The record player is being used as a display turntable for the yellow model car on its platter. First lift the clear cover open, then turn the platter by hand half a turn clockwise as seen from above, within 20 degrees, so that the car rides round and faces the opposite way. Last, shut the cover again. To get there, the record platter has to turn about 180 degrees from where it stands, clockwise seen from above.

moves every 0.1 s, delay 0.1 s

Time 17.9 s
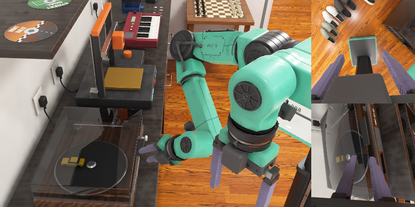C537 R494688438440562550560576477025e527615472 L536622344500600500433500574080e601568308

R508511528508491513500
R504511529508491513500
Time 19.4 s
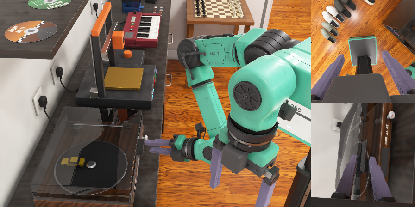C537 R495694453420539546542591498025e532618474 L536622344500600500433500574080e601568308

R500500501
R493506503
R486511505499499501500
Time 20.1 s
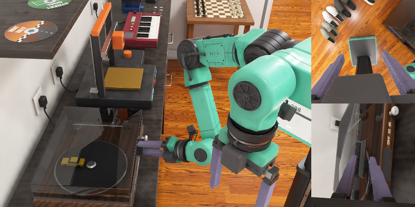C537 R488698455420538546542591497025e531618473 L536622344500600500433500574080e601568308

R494466501502505499500
R489454501503506499500
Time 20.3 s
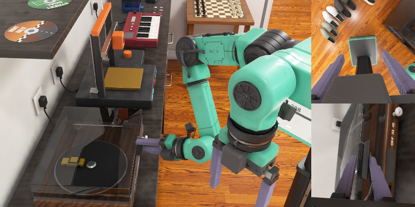C537 R487693455421539548543590497026e529613474 L536622344500600500433500574080e601568308

R483449501503506498500
R479448501503506498500
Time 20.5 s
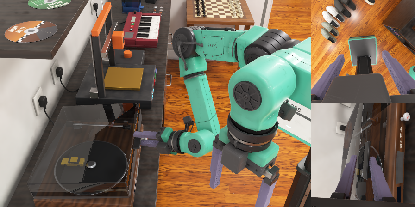C537 R485683455425539552545589497026e525603474 L536622344500600500433500574080e601568308

R476450501503505499500
R473452501502503499500
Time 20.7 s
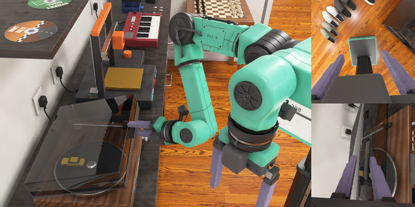C537 R480672456428540556547588497026e523593473 L536622344500600500433500574080e601568308

R469454501501502498500
R466456502501501497500e509462499
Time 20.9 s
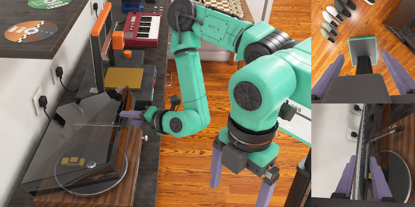C537 R474662456429541558548588497026e524583471 L536622344500600500433500574080e601568308

R464459502500499497500
R462462502499498497500
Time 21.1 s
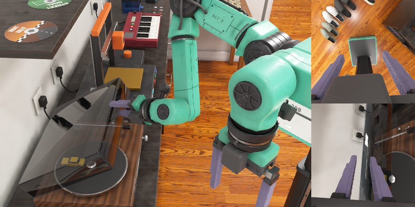C537 R466653456431543559551586497026e527576471 L536622344500600500433500574080e601568308

R460465502498497497500
R457468502497496497500
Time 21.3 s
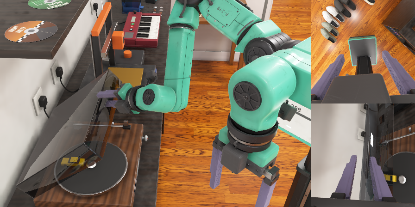C537 R457646457432545557553584497026e529571471 L536622344500600500433500574080e601568308

R455471503497495497500
R454475503496494497500
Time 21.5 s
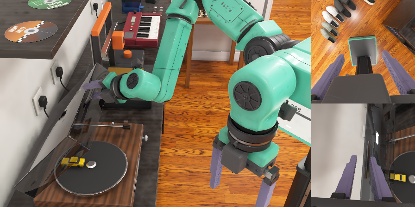C537 R447640457431549554556583496026e530570472 L536622344500600500433500574080e601568308

R453479502495493497500
R455483502494492497500
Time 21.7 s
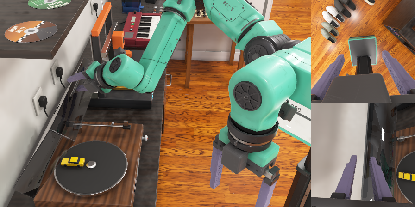C537 R436635458431553549559581496026e529572472 L536622344500600500433500574080e601568308

R464488502495493498500
R475492501497495499500
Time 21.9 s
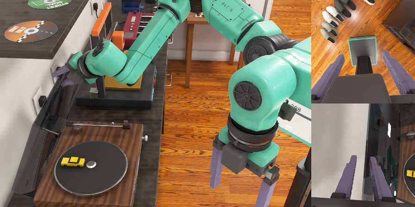C537 R426632459430557542562579496026e527574472 L536622344500600500433500574080e601568308

R488496500498497500500
hold
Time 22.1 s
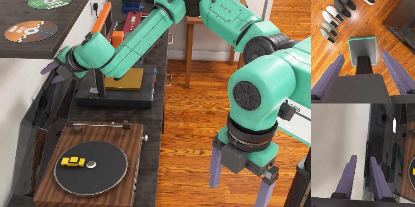C537 R421631459429559539563578496026e526576471 L536622344500600500433500574080e601568308

hold
hold
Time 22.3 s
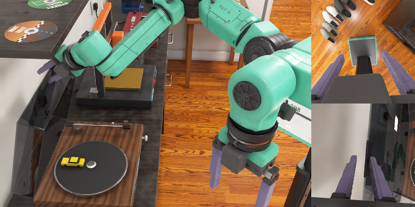C537 R421631459429559538563578496026e526576471 L536622344500600500433500574080e601568308

R501499500
R507497499500500500490
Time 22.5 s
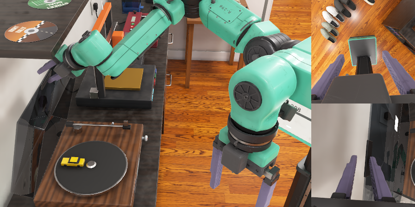C537 R421631459429559538562578496026e526576471 L536622344500600500433500574080e601568308

R518493496
R530495495499499499500
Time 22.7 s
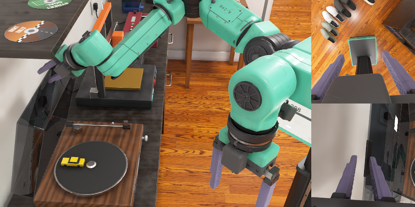C537 R423630458429559538562578496019e528573472 L536622344500600500433500574080e601568308

R542502496497498498500
R546515498495497496500
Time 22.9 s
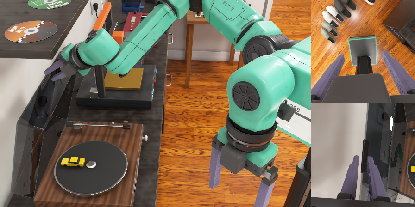C537 R430630457429560537563578496015e534567473 L536622344500600500433500574080e601568308

R541529501494497495500
R532540504493497495500
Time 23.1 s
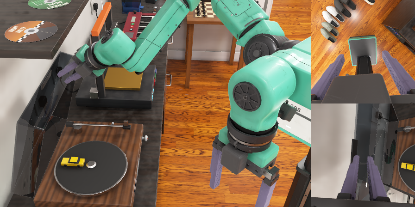C537 R440634457429563532565576495015e539564475 L536622344500600500433500574080e601568308

R522547505493496495500
R515550505493496495500
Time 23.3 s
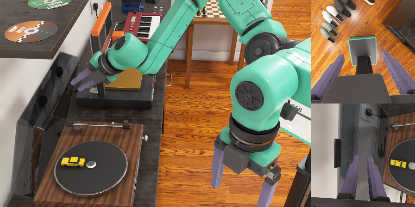C537 R446643458431567527568573493015e540566477 L536622344500600500433500574080e601568308

R510550505494497495500
R507550505495497496500
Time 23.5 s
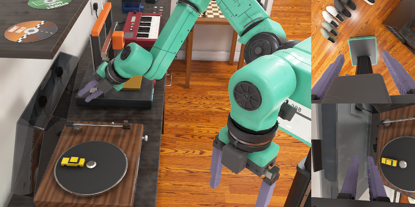C537 R448655459433571522571570491015e539570478 L536622344500600500433500574080e601568308

R504549506495497497500
R501549506495497497500
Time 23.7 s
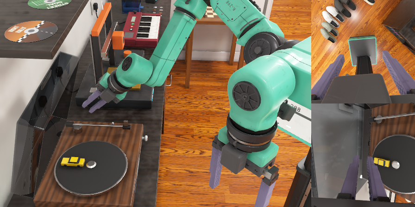C537 R449666460434573518573568490015e536576479 L536622344500600500433500574080e601568308

R499549505496497497500
R497549504497498498500
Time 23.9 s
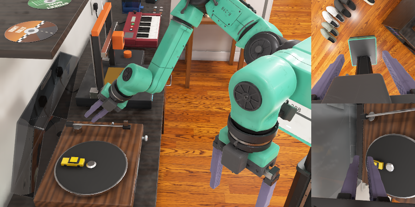C537 R448677461436575514575566489015e533583479 L536622344500600500433500574080e601568308

R497549504497498499500
R498544503
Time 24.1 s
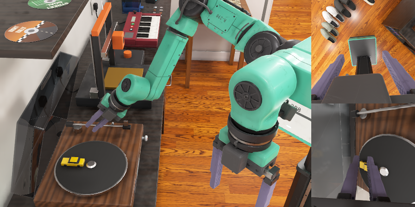C537 R447689462437577511576564489015e529590477 L536622344500600500433500574080e601568308

R499536501499500500500
R501526500
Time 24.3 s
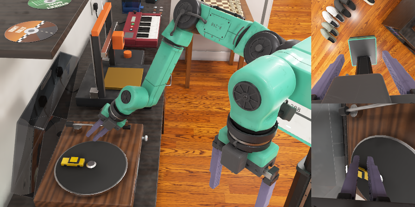C537 R447699463437577510576564489015e526596475 L536622344500600500433500574080e601568308

R502516501500500500500
R501509500
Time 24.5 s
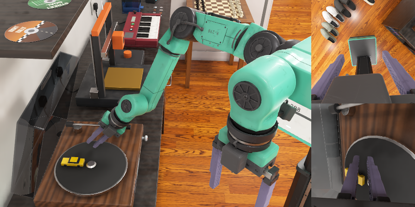C537 R447704463437577510576564489015e525599474 L536622344500600500433500574080e601568308

R501506500
R502503500
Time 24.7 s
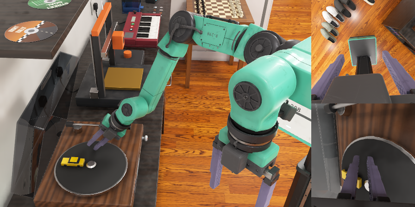C537 R446706463437577510576564489015e525601473 L536622344500600500433500574080e601568308

hold
hold
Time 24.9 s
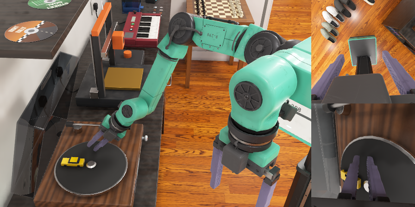C537 R446706463437577510576564489015e525601473 L536622344500600500433500574080e601568308

R501501501
hold
R505501500
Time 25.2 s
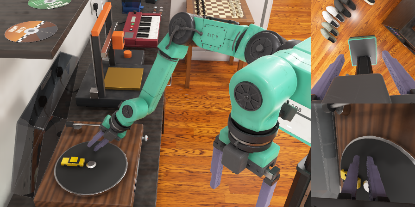C537 R446706463437577510576564489015e525601473 L536622344500600500433500574080e601568308

R512501498
R520501493
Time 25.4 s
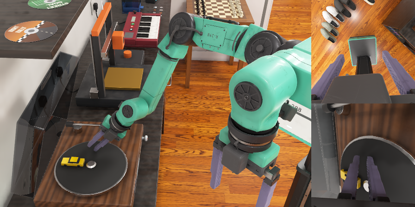C537 R447706463437577510576564489014e525600474 L536622344500600500433500574080e601568308

R527501487500499499500
R529502479
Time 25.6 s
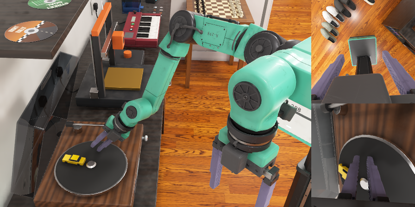C537 R452706461437577510576564489015e526598475 L536622344500600500433500574080e601568308

R525502472
R518502465
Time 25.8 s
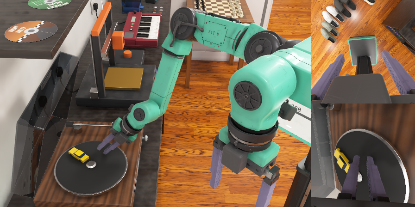C537 R458706456437577510576564489015e526598475 L536622344500600500433500574080e601568308

R511502461
R501502460
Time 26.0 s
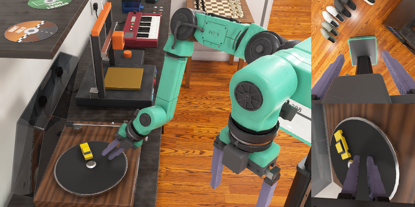C537 R461706448437577510576564489014e525600474 L536622344500600500433500574080e601568308

R492502462
R483502465
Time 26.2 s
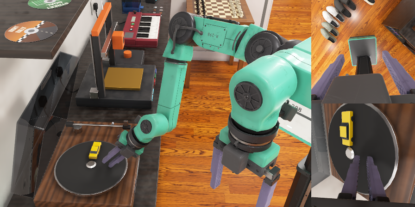C537 R461706440437577510576564489014e523603472 L536622344500600500433500574080e601568308

R475502471
R471502478
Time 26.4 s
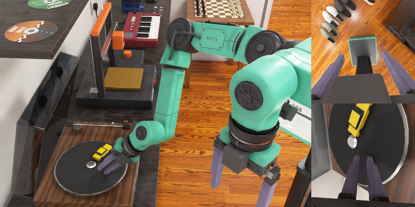C537 R456706433437577510576564489014e521607468 L536622344500600500433500574080e601568308

R469502487499500499500
R474502493
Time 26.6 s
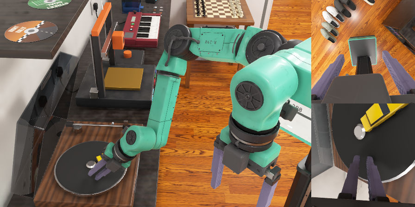C537 R449706429437577510576564489014e520610465 L536622344500600500433500574080e601568308

R481502498
R489501499
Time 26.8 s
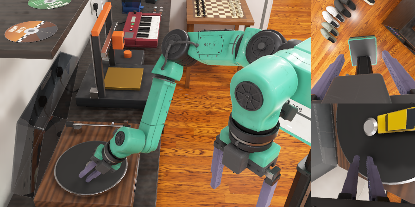C537 R443706429437577510576564489014e519612463 L536622344500600500433500574080e601568308

hold
hold
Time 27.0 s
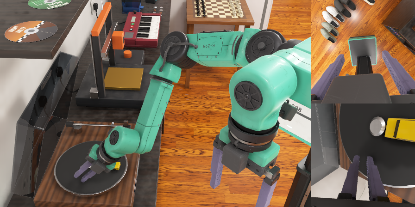C537 R441706429437577510577563489015e519612463 L536622344500600500433500574080e601568308

R501501498
hold
R501499498
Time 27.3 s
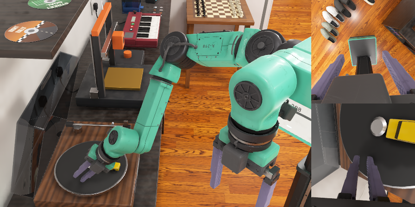C537 R441706429437577510576563489015e519612463 L536622344500600500433500574080e601568308

R501496498
R501486499
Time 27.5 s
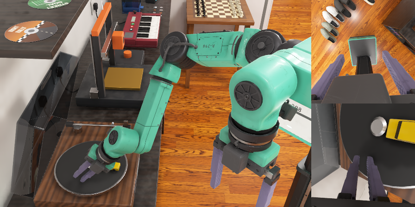C537 R441706429438577510577563489015e519612463 L536622344500600500433500574080e601568308

R502474502
R504464506
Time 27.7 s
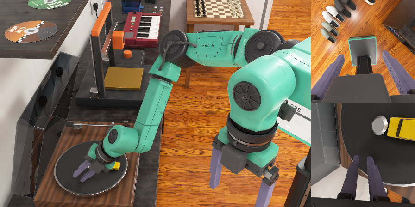C537 R441702428438578509577563489015e519608466 L536622344500600500433500574080e601568308

R506456510501500501500
R507452514502500502500
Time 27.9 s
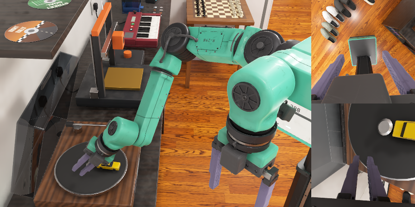C537 R442694430437577509577563489015e521603470 L536622344500600500433500574080e601568308

R507452517502501502500
R506453519502501502500e518475518
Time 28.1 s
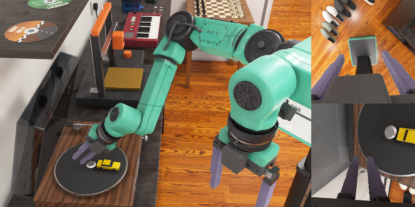C537 R443683433436576511575565490015e525596474 L536622344500600500433500574080e601568308

R506453520503501503500e522478518
R505453521503501503500
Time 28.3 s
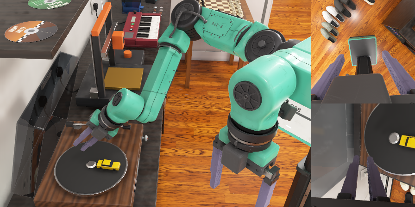C537 R444673438435575512574566490015e530591478 L536622344500600500433500574080e601568308

R503453522503501503500
R500453523504501504500
